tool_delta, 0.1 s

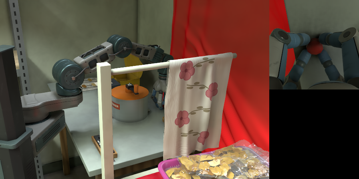R 159 653 1385, 0 100 0, -93 0 37, 28, tips 0 -24 157, 26 0 157, 0 23 158, -22 0 157. Base. Camera 1421, 0 37 93, 100 -1 0

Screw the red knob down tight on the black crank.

R500500500500500500483t500516491i474500487m500473485r526500486 B500500500
